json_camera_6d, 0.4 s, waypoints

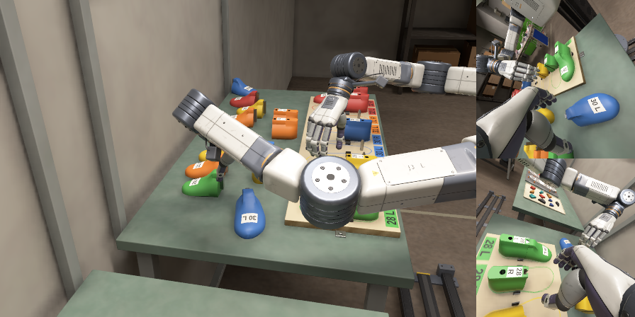R 240 -23 1080, 7 92 38, -68 32 -66, 65, tips 15 7 124, 21 87 125, 4 86 125, -13 87 122, -27 88 110. L 6 37 996, -6 69 72, -97 13 -20, 86, tips 15 4 124, 21 -97 126, 4 -98 126, -13 -98 122, -27 -98 106. Base. Camera 585, -2 -89 -45
{"right": {"position": [0.240, -0.023, 1.080], "rotation": [0.735, 0.214, -0.644, -0.675, 0.325, -0.662], "gripper": 0.065, "thumb": [0.015, 0.007, 0.124], "index": [0.021, 0.087, 0.125], "middle": [0.004, 0.086, 0.125], "ring": [-0.013, 0.087, 0.122], "little": [-0.027, 0.088, 0.110]}, "left": {"position": [0.006, 0.037, 0.996], "rotation": [0.234, 0.709, -0.665, -0.970, 0.129, -0.205], "gripper": 0.086, "thumb": [0.015, 0.004, 0.124], "index": [0.021, -0.097, 0.126], "middle": [0.004, -0.098, 0.126], "ring": [-0.013, -0.098, 0.122], "little": [-0.027, -0.098, 0.106]}, "base": [0.000, 0.000, 0.000]}

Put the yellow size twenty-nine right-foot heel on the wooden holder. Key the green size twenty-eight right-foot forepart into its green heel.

{"right": {"position": [0.176, -0.037, 1.112], "rotation": [0.235, 0.293, -0.927, -0.971, 0.105, -0.213], "gripper": 0.065, "thumb": [0.015, 0.006, 0.124], "index": [0.021, 0.087, 0.125], "middle": [0.004, 0.086, 0.125], "ring": [-0.013, 0.087, 0.122], "little": [-0.028, 0.090, 0.109]}, "left": {"position": [-0.032, 0.006, 1.036], "rotation": [0.639, 0.607, -0.472, -0.741, 0.321, -0.590], "gripper": 0.087, "thumb": [0.015, 0.004, 0.124], "index": [0.021, -0.097, 0.126], "middle": [0.004, -0.098, 0.126], "ring": [-0.013, -0.098, 0.122], "little": [-0.027, -0.098, 0.106]}, "base": [0.000, 0.000, 0.000]}
